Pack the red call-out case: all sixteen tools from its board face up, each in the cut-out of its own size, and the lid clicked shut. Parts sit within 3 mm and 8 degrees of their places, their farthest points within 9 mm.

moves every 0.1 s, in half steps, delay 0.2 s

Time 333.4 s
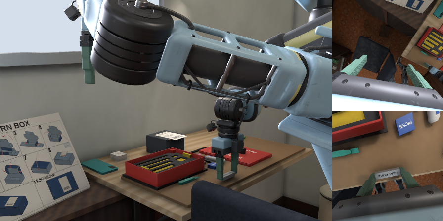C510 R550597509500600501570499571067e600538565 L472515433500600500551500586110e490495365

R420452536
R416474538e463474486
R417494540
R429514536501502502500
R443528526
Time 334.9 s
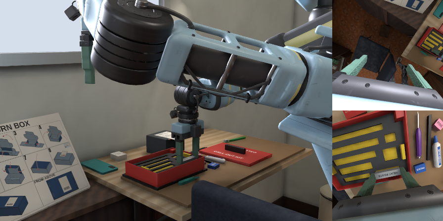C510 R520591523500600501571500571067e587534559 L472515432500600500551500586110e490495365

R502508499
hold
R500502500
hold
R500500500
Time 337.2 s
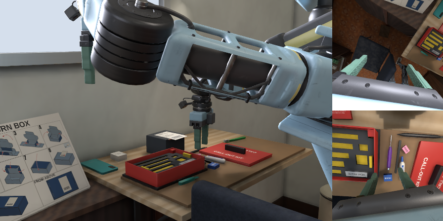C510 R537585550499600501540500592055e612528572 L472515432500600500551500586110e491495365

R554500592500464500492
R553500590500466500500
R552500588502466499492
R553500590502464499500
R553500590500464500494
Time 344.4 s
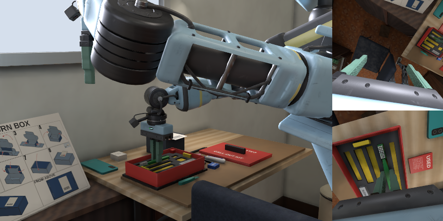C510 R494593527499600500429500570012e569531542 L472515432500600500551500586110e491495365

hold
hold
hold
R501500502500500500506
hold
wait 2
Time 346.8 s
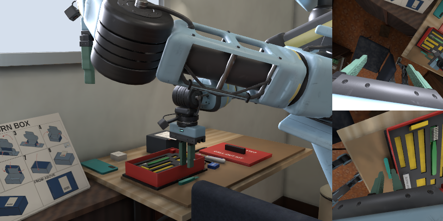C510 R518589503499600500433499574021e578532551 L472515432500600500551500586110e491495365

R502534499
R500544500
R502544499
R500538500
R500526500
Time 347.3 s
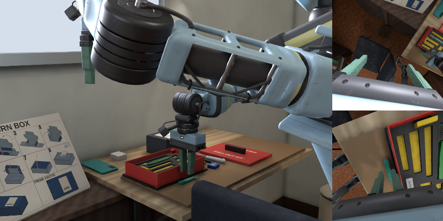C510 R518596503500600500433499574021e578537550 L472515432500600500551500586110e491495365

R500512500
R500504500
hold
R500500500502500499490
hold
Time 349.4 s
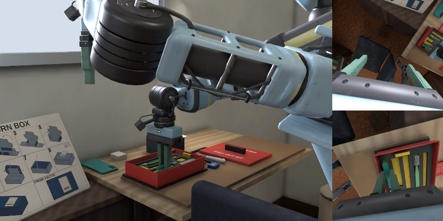C510 R501590504500600501429500570013e568531540 L472515432500600500551500586110e491495365

hold
hold
R502504499
R502510499498502501500
R500512500
R500512500
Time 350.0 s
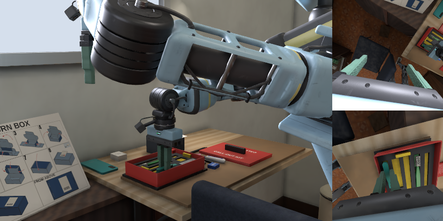C510 R501591504500600500429499571013e568532540 L472515432500600500551500586110e491495365

hold
R500502500
hold
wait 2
R498502501499500498500
R498502501495500496500
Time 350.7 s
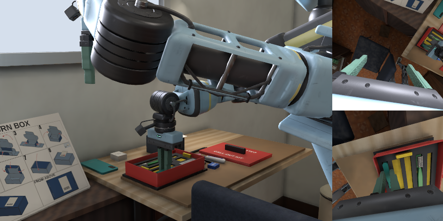C510 R501593504499600500430500571013e568533540 L472515432500600500551500586110e491495365

R500500500494500494504
R500498500495500496500
R500496500
R500484500
R504470503
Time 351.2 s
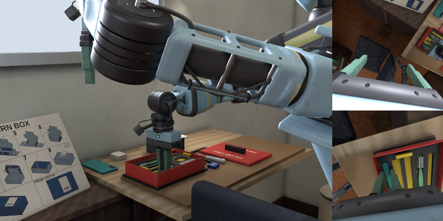C510 R501593504503600497430504571017e568533539 L472515432500600500551500586110e491495365

R516464514500498500500
R535466527501496502508
R559480546503494501500
R575494560503492501509
R582500565501492502500e576492575
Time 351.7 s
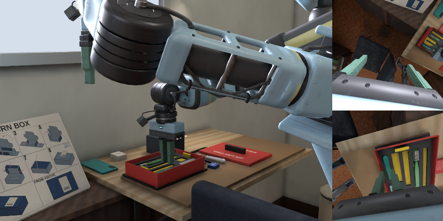C510 R506585508502600497428503569025e574530548 L472515432500600500551500586110e491495365

R584500564501492502508
R585500566503492501500
R584502564503492501500
R581508563500492500500
R575518560500492500500
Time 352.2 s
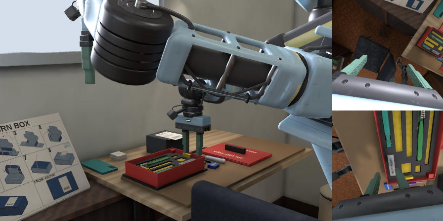C510 R529585525500600500423500564041e597528566 L472515432500600500551500586110e490495365

R555540543502494499500
R533558523502496499500
R514552509
R504532503
R500514500
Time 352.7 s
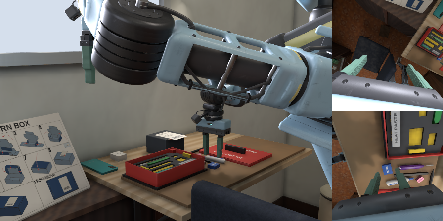C510 R544595536500600501419500559041e611532571 L472515432500600500551500586110e490495365

hold
hold
R500508500
R500516500500502500500
R500518500
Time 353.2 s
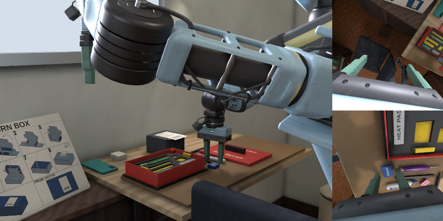C510 R544598536500600501420499559041e611533571 L472515432500600500551500586110e490495365

R500514500
hold
R500502500
R500500500501500502486
hold
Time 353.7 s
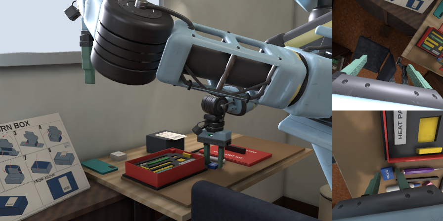C510 R544601536500600501420500560041e611534571 L472515432500600500551500586110e490495365

hold
R500500500500500500496
R500498500
R500486500
R498470501
R496444500
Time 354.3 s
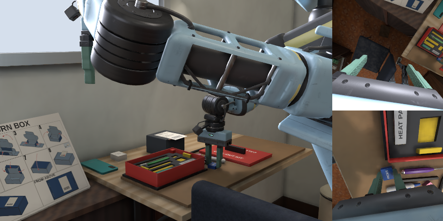C510 R544600536499600501420499560029e611534571 L472515433500600500551500586110e490495365

R487426498499502498500e488462504
R460432497499506498500
R431456494500510500500
R409480492500512500500
R402496491500514500500
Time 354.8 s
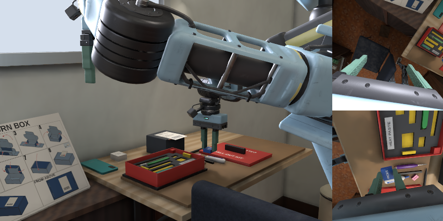C510 R536585536500600501423499563029e604527570 L472515432500600500551500586110e491494365

R412514493501512502500
R431526494501510502500
R460532497
R484528500501502502500
R498518501
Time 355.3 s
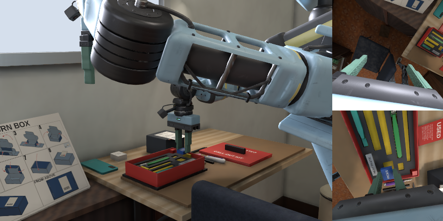C510 R515588534500600501429500571029e587529560 L471515432500600500551500586110e491494365

hold
hold
hold
R500504500
R500508500498500501500
R500512500
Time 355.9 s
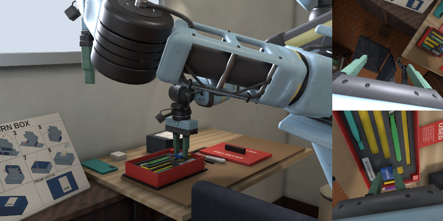C510 R515591534499600501429499571029e587530560 L472515432500600500551500586110e491494365

R501512502
R500508500
hold
hold
hold
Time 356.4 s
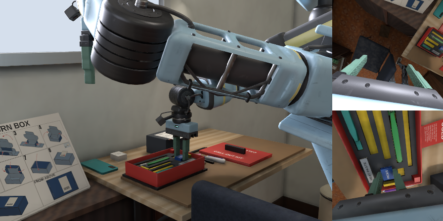C510 R515593534499600500429499571029e587532560 L472515432500600500551500586110e491494365

R502502499
R502504499500500500510
R500504500500500500506
hold
R500500500
R500498500
R500486500
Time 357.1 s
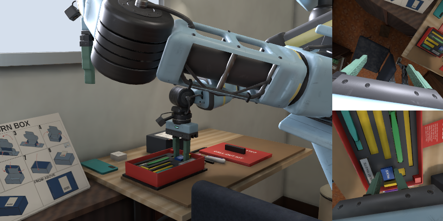C510 R515593534499600500429499571035e587532560 L472515432500600500551500586110e491494365

R501472506
R508462528
R517462552500500500494
R524476575
R529492589502498499500
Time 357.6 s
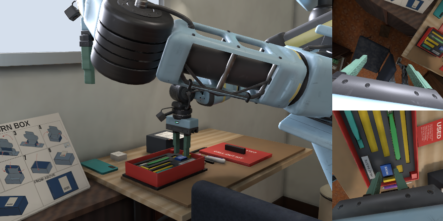C510 R516587538499600500429499571032e591528563 L472515432500600500551500586110e491494365

R530500595
R530502595500498500492
R531512597
R531524592
R526544579
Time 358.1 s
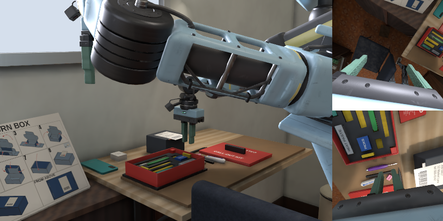C510 R524585562499600500428499570021e602527569 L472515432500600500551500586110e491494365

R520560562502498499500
R513550536
R505530513
R501512502
hold
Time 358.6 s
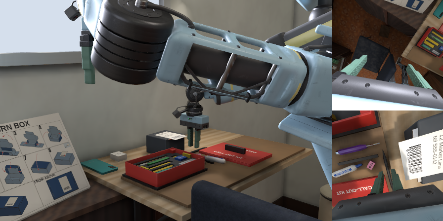C510 R530597579499600500428499569021e605531569 L472515433500600500551500586110e491494365

hold
hold
R499508498
R498514496499500498500
R499516498
R498512501
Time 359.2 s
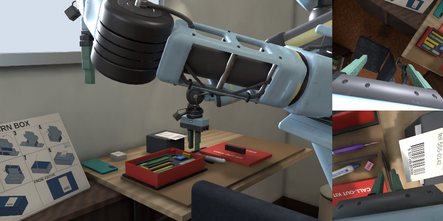C510 R530599579499600501428499569021e605532569 L472515432500600500551500586110e491494365

R500508500
R499504498
hold
R500500500500500500487
hold
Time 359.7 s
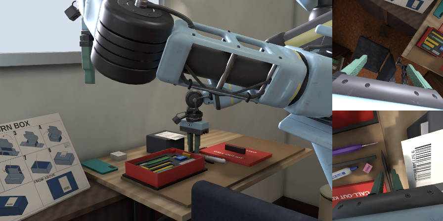C510 R530602578500600500428500569021e604533568 L472515432500600500551500586110e491494365

hold
hold
R500498500
R499486498500500500497
R494470494e500480504
R480446479
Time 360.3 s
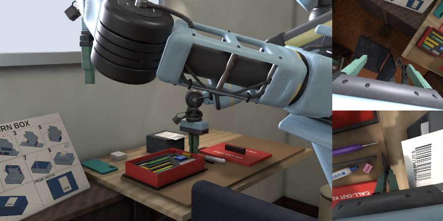C510 R530601578500600500428500569008e604533568 L472515432500600500551500586110e491494365

R466432462500500500500
R451434442
R444452433
R439474428
R440492430500502500500
